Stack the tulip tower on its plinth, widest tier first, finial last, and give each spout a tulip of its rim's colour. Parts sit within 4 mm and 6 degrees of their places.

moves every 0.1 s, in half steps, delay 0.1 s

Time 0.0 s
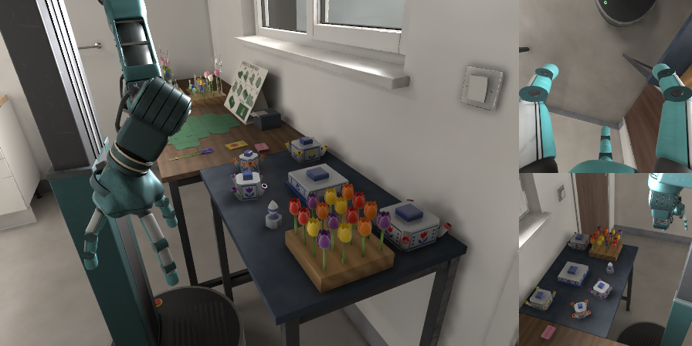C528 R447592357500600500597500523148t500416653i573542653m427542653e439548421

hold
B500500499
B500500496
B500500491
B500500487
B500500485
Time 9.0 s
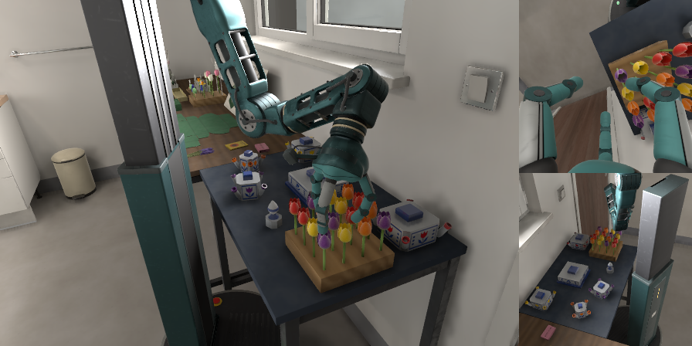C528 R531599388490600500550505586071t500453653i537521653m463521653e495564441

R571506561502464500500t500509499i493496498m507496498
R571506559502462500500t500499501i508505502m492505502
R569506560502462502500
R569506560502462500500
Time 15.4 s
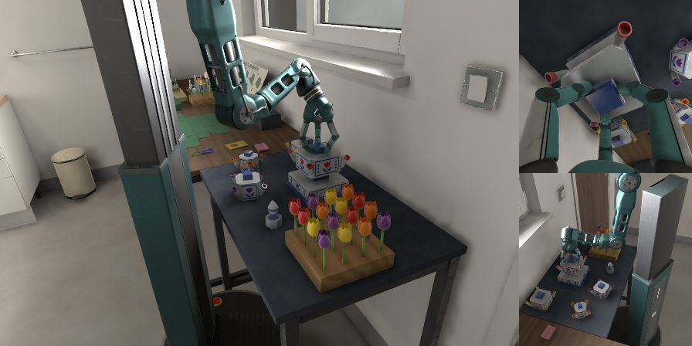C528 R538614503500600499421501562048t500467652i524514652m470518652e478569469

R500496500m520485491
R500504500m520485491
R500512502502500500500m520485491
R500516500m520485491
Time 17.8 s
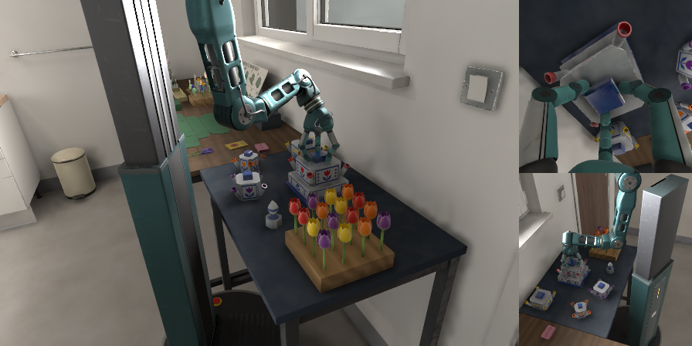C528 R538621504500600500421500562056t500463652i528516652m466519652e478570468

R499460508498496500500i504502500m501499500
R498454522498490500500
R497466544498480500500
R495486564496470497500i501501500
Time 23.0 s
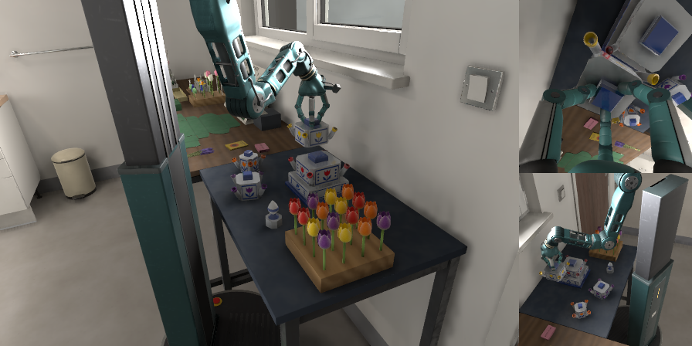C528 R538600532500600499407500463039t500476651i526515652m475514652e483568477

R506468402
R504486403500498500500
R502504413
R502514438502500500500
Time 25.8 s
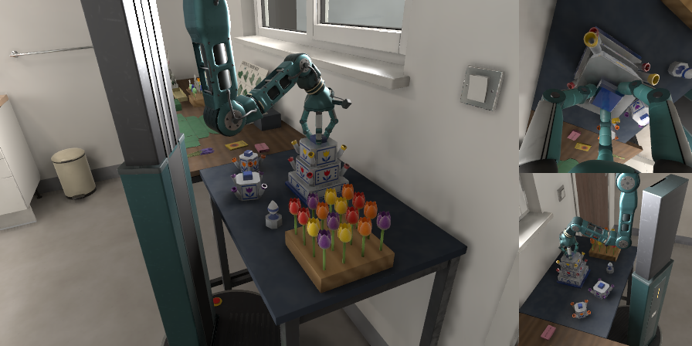C528 R539606504501600500407501463039t500476651i526515652m475514651e472570461

hold
R500500500t500509497i486492495m513492495
Rt500503499i496498499m504498499
Rt500499500i501500500m499500500
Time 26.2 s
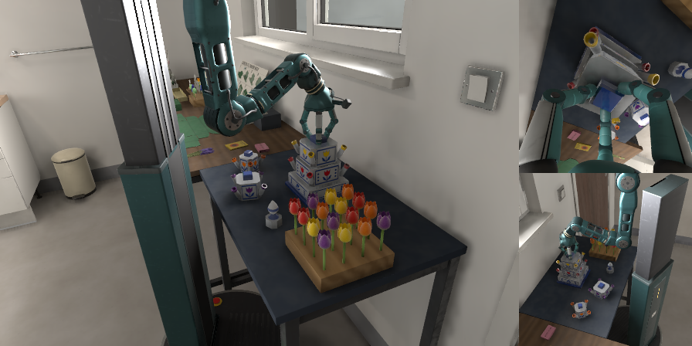C528 R539606504501600500407501463039t500476651i526515652m475514652e472570461

Rt500499500i501501500m499501500
Rt500498500i501501500m499501500
Rt500498500i502501500m498501500
Rt500498500m498501500
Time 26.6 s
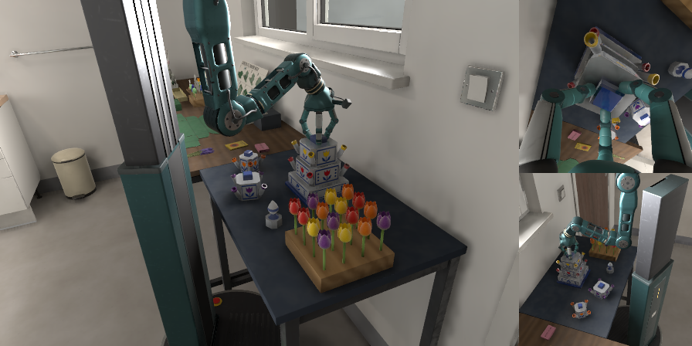C528 R539606504501600500407501463043t500474652i528516652m473515652e472570461

Ri502501500m498501500
Rm498501500
hold
R500498500
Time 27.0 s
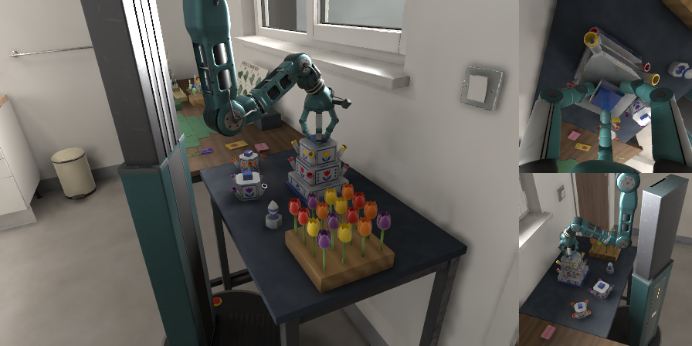C528 R539606504501600500407501463047t500472652i530517652m471516652e472570461

R500488500i501501500
R500476500500502500500t500497500
R497462495502508500500t500496500i499499500m501500500
R491456490502516500500t500496500
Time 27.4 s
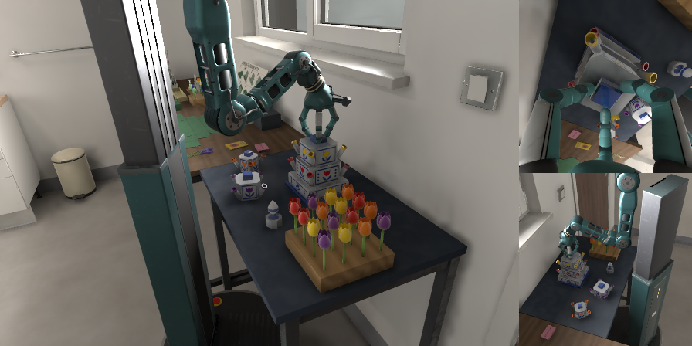C528 R539602504501600500407501464049t500470652i530518652m471517652e473570462

R484460485502524498500t500497501m500500501
R481466483504530499500i499500501
R481472481506530499500
R483478481506526499500
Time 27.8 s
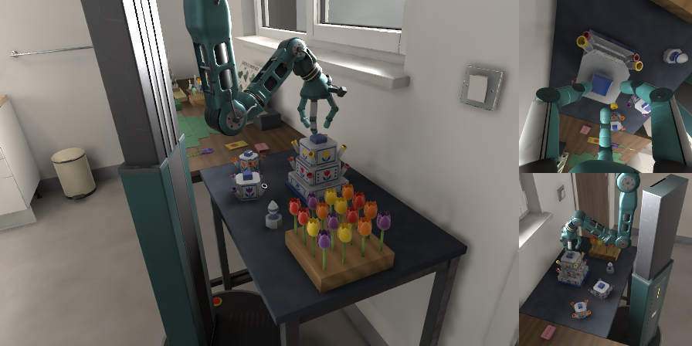C528 R536594501502600503402502480051t500467653i529517652m471517652e472570462

R488486486504520499500
R493492491502512498500
hold
hold
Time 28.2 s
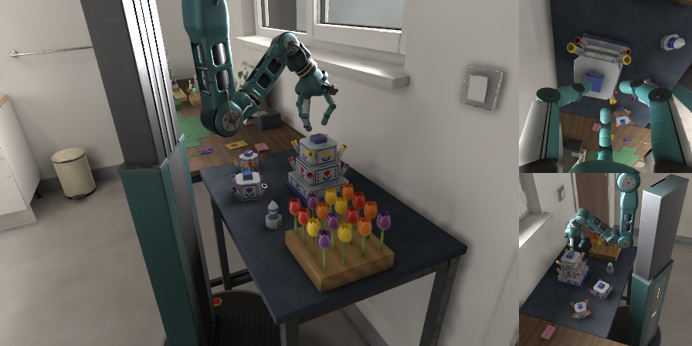C528 R533591498504600506400504495051t500467653i529517653m471517653e470570460

hold
B500500506
B500500521
B500500539
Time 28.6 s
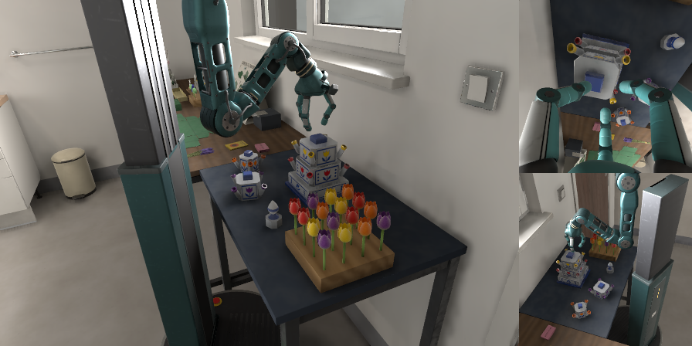C528 R533591499504600506400504494051t500467653i529517653m471517653e470570461

R500500502 B500500552
B500500556
B500500551
B500500536
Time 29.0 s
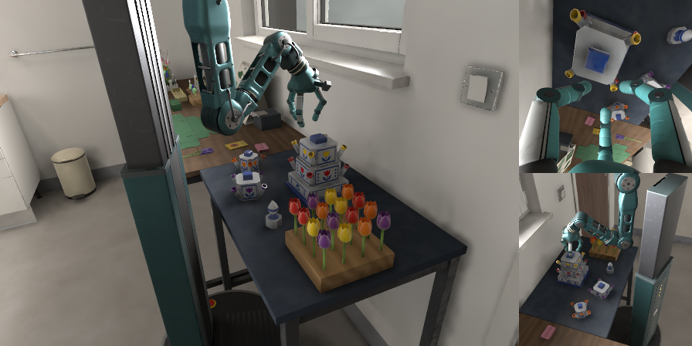C528 R527591510503600507402504481051t500467653i529517653m471517653e470570463

B500500517
B494500504
B482500502
R496498497 B468500506
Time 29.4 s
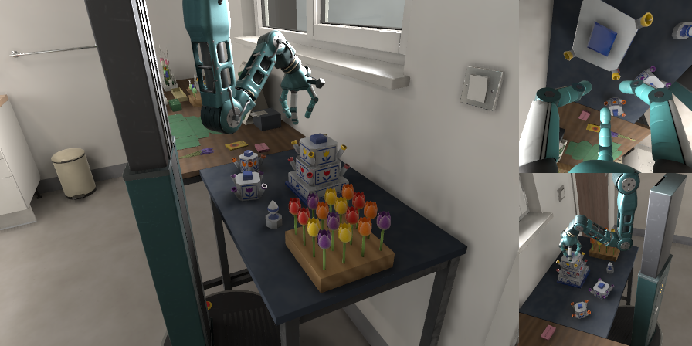C528 R523591515502600507404504474051t500467653i529517653m471517653e469570464

B455500510
B446499512
B442499514
B442499513
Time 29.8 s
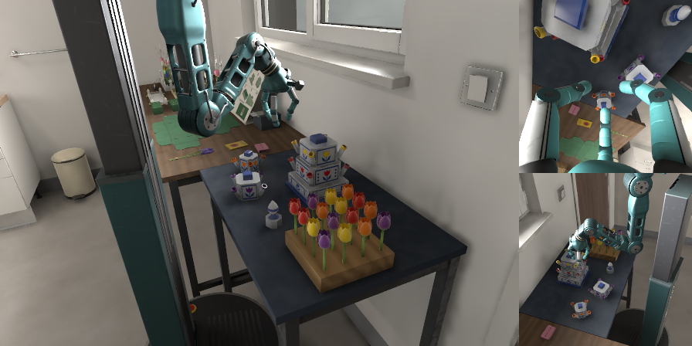C528 R500591514502600507404504471051t500467653i529517653m471517653e444570460

B446499511
B454500509
B465500506
B479500505
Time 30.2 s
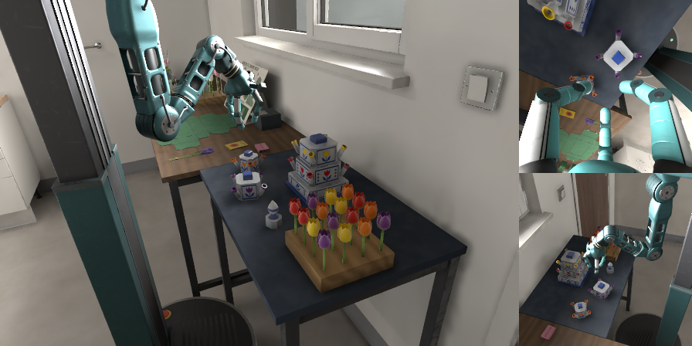C528 R478590511502600507405505468051t500467653i529517653m471517653e428570457

hold
hold
hold
hold
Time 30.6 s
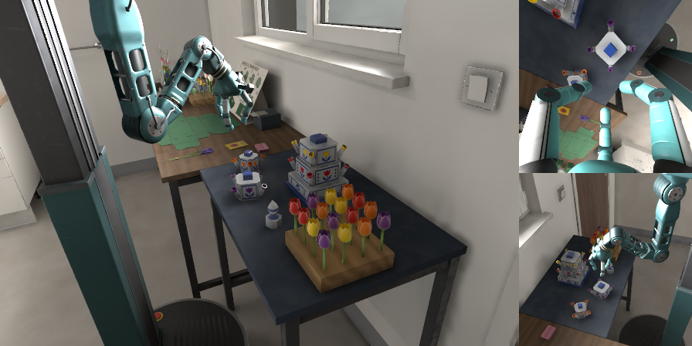C528 R473591511502600507406504467051t500467653i529517653m471517653e422570456

hold
hold
hold
hold
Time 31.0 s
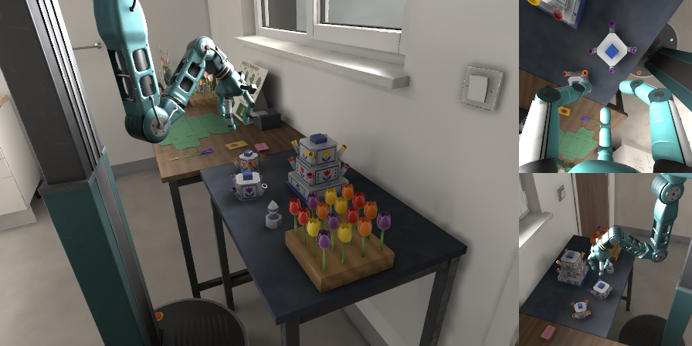C528 R472591511502600507406504467051t500467653i529517653m471517653e423570456

hold
R504508499500504502500
R503514494499510504500
R506526491497520506500
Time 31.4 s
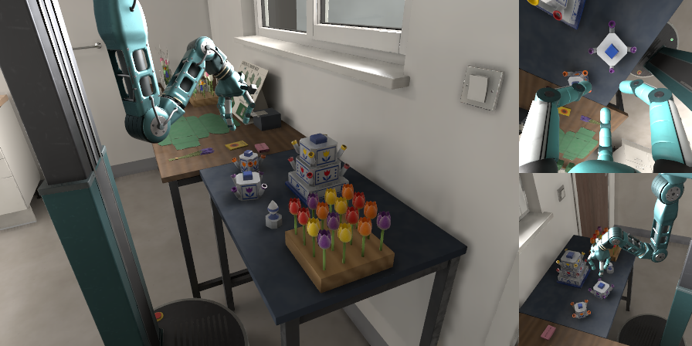C528 R473592511501600507405503469051t500467653i529517653m471517653e422570456

R510538489497528508500
R512546488497534508500
R514552488497536508500
R513556486497536506500
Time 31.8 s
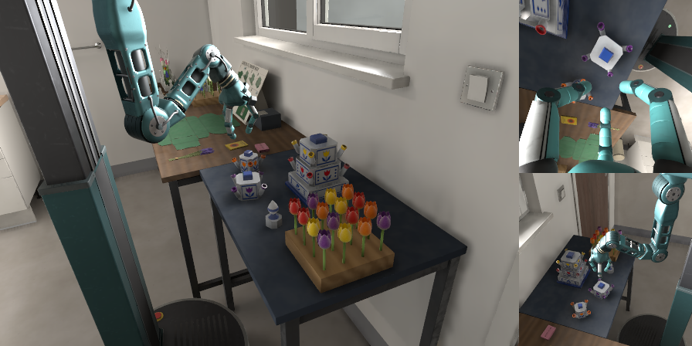C528 R475600508497600505400497491051t500467653i529517653m471517653e423570456

R513558486495536503500
R511560486494536499500
R510562488494536497500
R508562487497536495500
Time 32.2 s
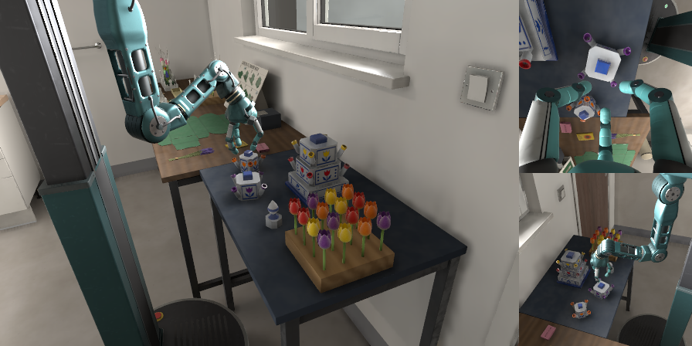C528 R478614505496600502402496519051t500467653i529517653m471517653e423570456

R510556489497532495500
R506544491497522495500
R503526494497514495500
R501512496
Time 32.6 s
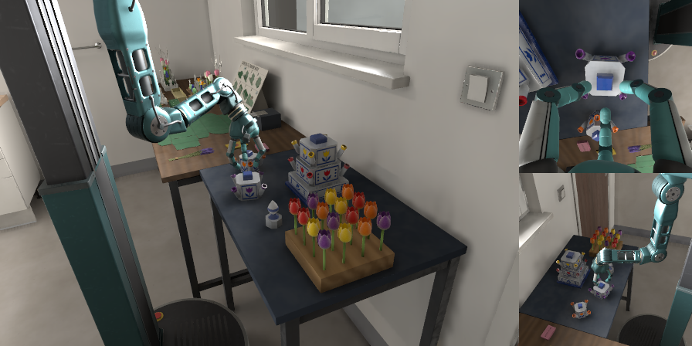C528 R479624503499600501407499538051t500467653i529517653m471517653e423570457

hold
hold
R500510500
R500524502t500504500i497498500m503498500
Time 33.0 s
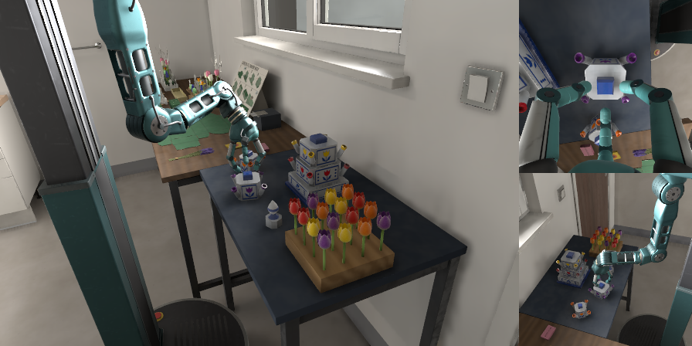C528 R480626502500600500409500540051t500467653i529517653m471517653e423570457

R500530502t500506500i495497500m505497500
R500532500t500506500
R500528500t500506500i495497500m505497500
R500522500t500506500i495497500m505497500
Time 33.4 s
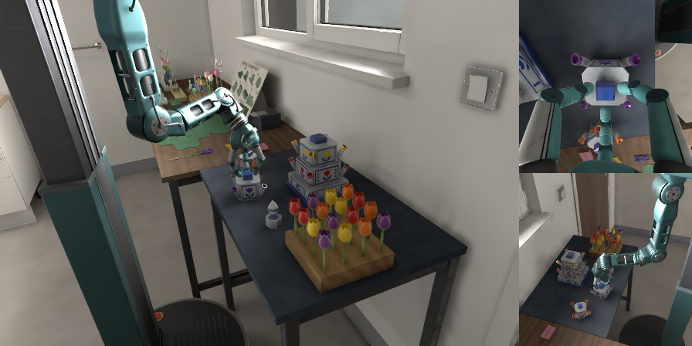C528 R479633502500600500408500540040t500472653i525514653m475514653e423570457

Rt500501500i495497500m505497500
Ri500500499m505497500
R500502500i500500499m505497500
Rm505497499
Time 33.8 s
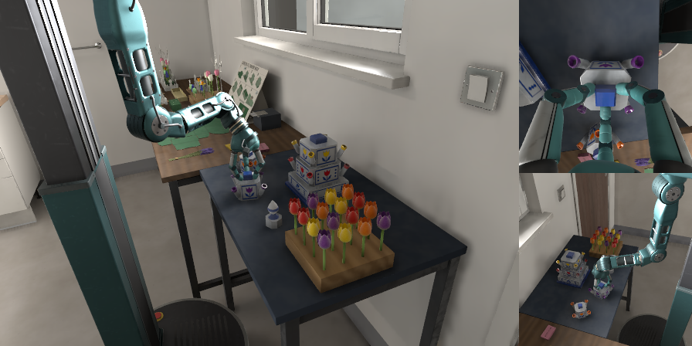C528 R480634502500600500408500540035t500473653i523513653m480512653e423570457

Rt500508498i490494497m507496497
Rt500514495i482490493m513492493
Rt500519492i477486488m519489488
hold
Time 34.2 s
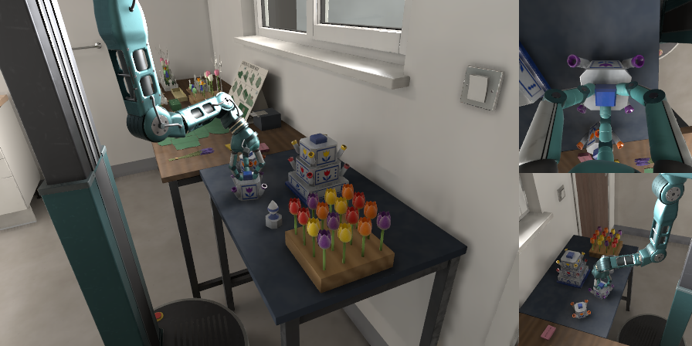C528 R480634503500600500408500540031t500475653i522513652m482510652e423570457

R500498500t500512495i484491493m513493493
R500486500t500513495i484490493
R504468501t500512495i484490493
R516440503502498502500t500514494i482489491m514492493
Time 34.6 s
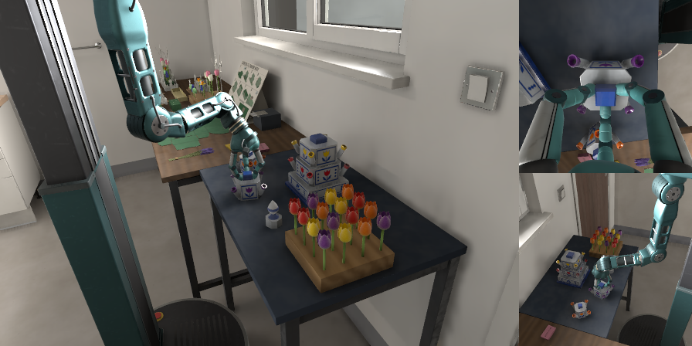C528 R480633502500600500408500540030t500475653i522513653m483510652e423570457

R530416503502496502500t500515493i480488489m516491491
R546404506500494502500t500517492i478487488m518490490
R556404505499492504500i478487488m518490490
R562404506499490504500i479487489m518490490
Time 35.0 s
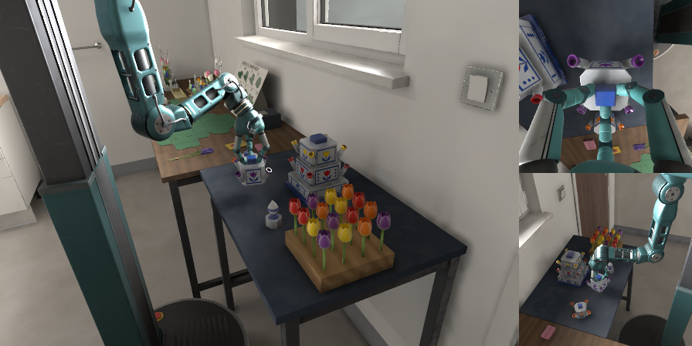C528 R487615503498600500407498537030t500476652i522513652m483510652e429570463

R562408504502488502500i479487489m518490490
R564410505502488500500
R569412501500490500500
R577418501498490498500i479486488m518491490
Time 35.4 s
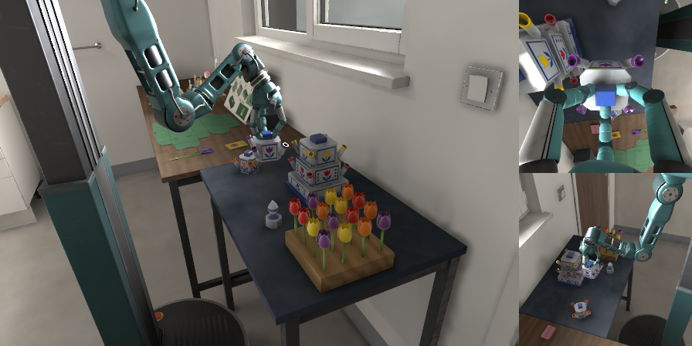C528 R501595504497600501404496529030t500476652i522513652m483510652e443566473

R583428500499490496500i479486488m518491490
R591442499499490496500i479486488m518491490
R600456498499488496500i479486488m518491490
R600478498501488496500i479486488m518491490
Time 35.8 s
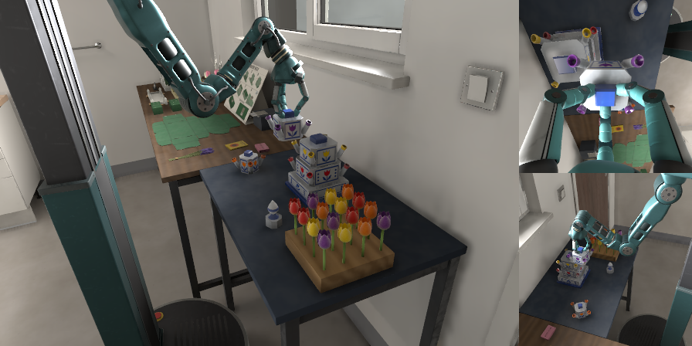C528 R518582504498600500403498522030t500476652i522513652m483510652e455561478

R591498499501490496500i479486488m518491490
R565510499500494498500i479486488m518491490
R536514500502496498500i479486488m518491490
R514510502i479486488m518491490
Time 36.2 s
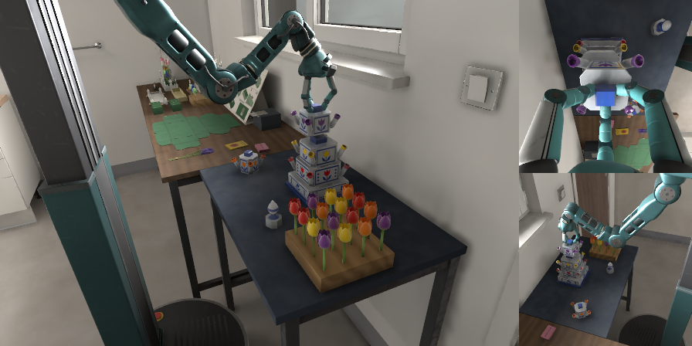C528 R537580504499600499401499515030t500476652i522513652m483510652e468554480

R502502502i479486488m518491490
Ri479486488m518491490
Ri479486488m518491490
R500500500i479486488m518491490
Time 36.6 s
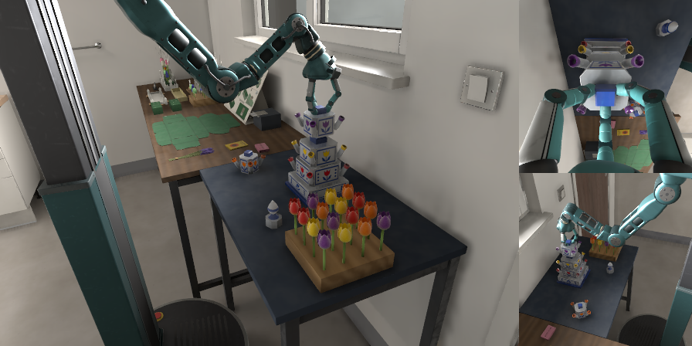C528 R539582504500600500401500514030t500476652i522513652m483510652e468553480

R498508502498500500500i479486488m518491490
R498516502i479485488m518491490
R498518502498500500500i479485488m518491490
R498518502i479485488m518491490
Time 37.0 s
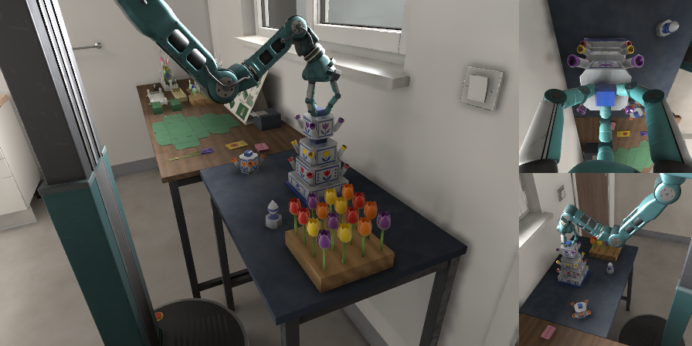C528 R539584504500600499401500514030t500476652i522513652m483510652e467554480

R498518500i479485488m518491490
R500516500i479485488m518492490
R500512500i479485488m518492490
R500510500i479485488m518492490
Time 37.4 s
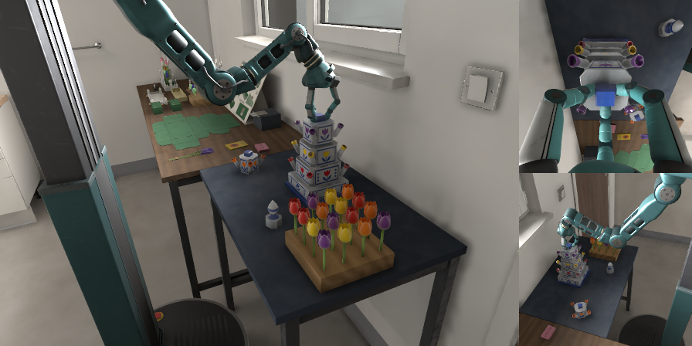C528 R539588504500600499401500514030t500476652i522513652m483510652e466555479

Ri479485489m518492491
Rt501517493i480485489m518492491
Rt501517493i480485489m518492491
Rt501517493i480485489m518492491
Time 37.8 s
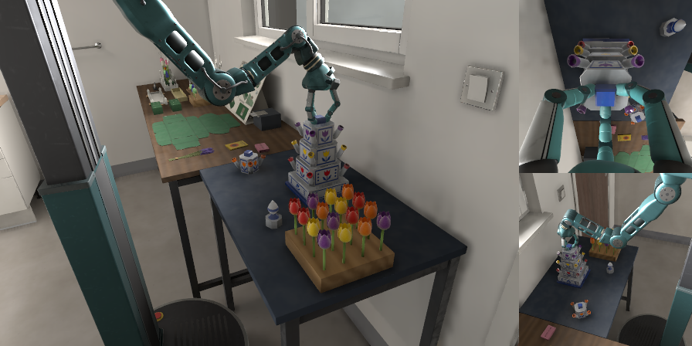C528 R539590504501600499401501514030t500476652i522512652m483510652e466555479

R498502500t501513494i485488492m514494493
Rt500504498i495496498m505498498
Rt500499500i501500500m499500500
Rt500499500i501501500m499501500
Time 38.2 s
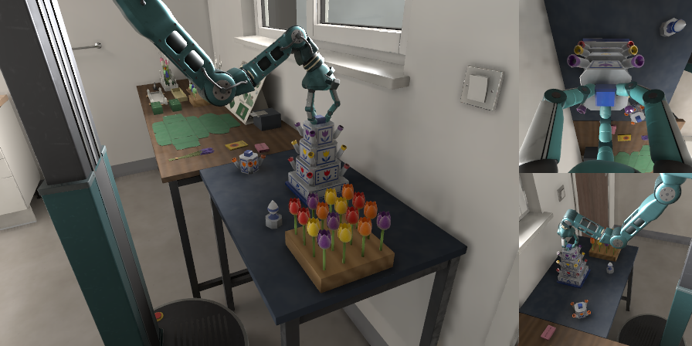C528 R539590504501600499401501514030t500475652i522513652m483510652e466555479

Rt500499500i502501500m498501500
Rt500498500i502501500m498501500
Rt500498500i502501500m498501500
Rt500497500i502501500
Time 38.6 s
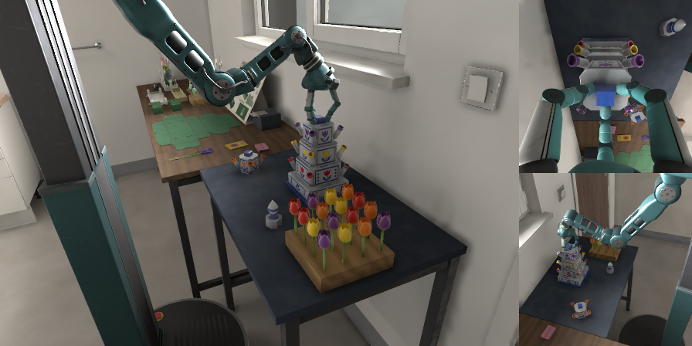C528 R538590504501600499401501514035t500473652i524514652m481511652e466555479

R500500498t500497500i503502500m498501500
R500488498t500497500m498501500
R500474500m498501500
R494458509500498500500t500501500i499500500m496502500
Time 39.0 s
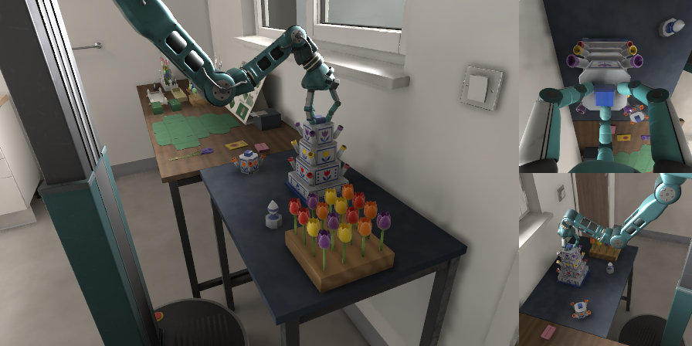C528 R538588504500600499401500514041t500470652i527515652m479512652e466555479

R480454521500494500500
R457474541498488498500
R434502558498484498500
R425528562498482498500
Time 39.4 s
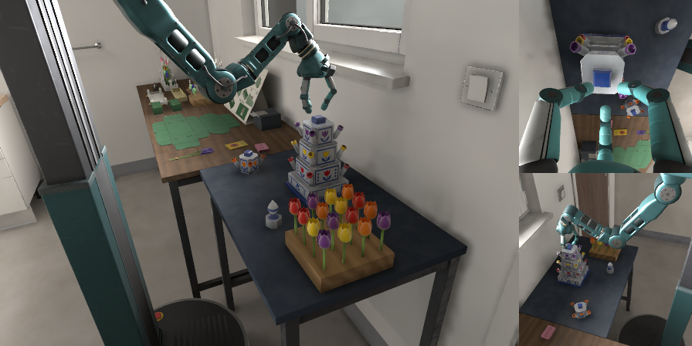C528 R532581511502600498400502508042t500471652i526515652m475514652e462556483

R423546558498482498500
R424558554498482500500
R427564551498482500500
R429566549500482500500
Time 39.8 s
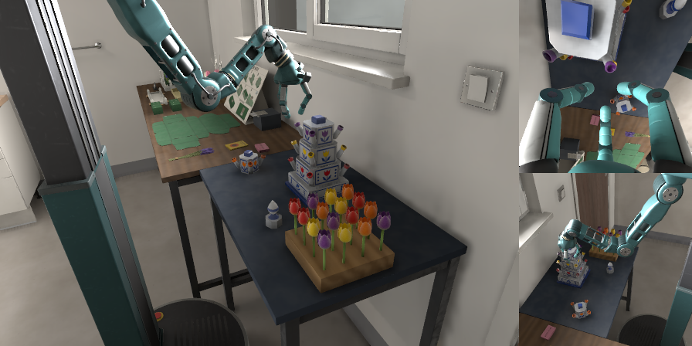C528 R515592524503600497400503494042t500471652i526515652m475514652e450562483

R429566549502482502500
R429566549502480502500
R427568549502480500500
R427566549502480502500
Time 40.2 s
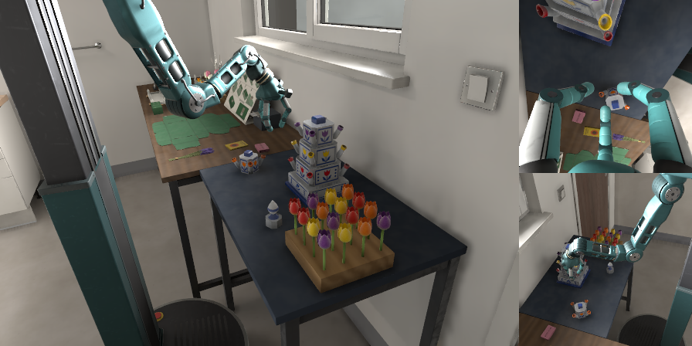C528 R499607534503600497402503479042t500471652i526515652m475514652e440565481

R429566547501480504500
R434564544503482505500
R438556540504484503500
R455540529504486503500
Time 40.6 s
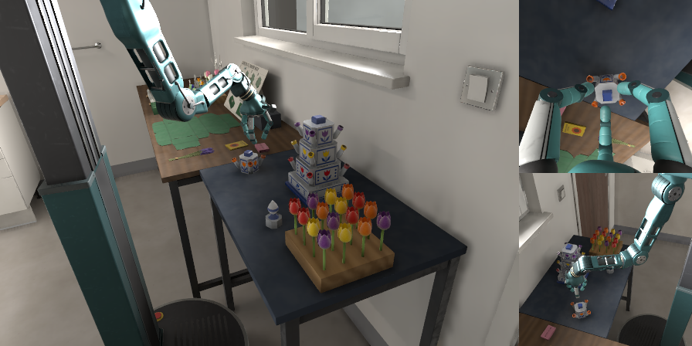C528 R484621545501600499406501466042t500471652i526515652m475514652e435566481

R473526518502492502500
R487512508502496502500
hold
hold
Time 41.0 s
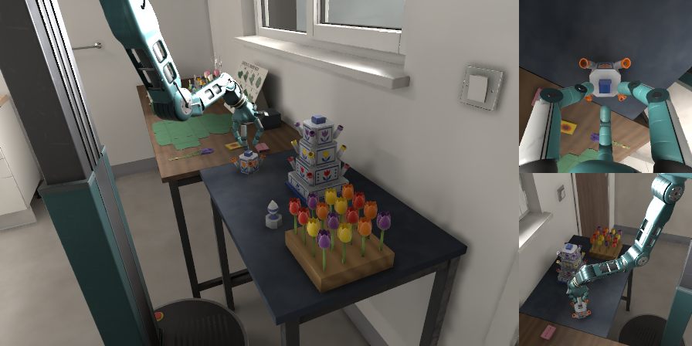C528 R478626548500600500408500460042t500471652i526515652m475514652e434566481

hold
R500510500
R500522500t500502500i498499500m501499500
R500530500t500505500i496498500m503498500
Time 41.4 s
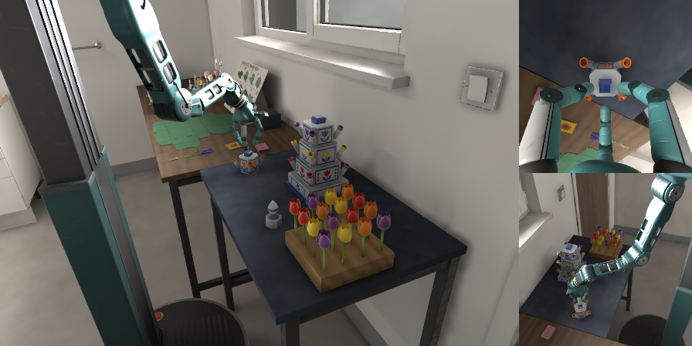C528 R478627548500600500408500460042t500471652i526515652m475514652e434566481

R502532500
R502528500t500505500i496498500m503498500
R500520500t500505500i496498500m503498500
R500510500t500505500
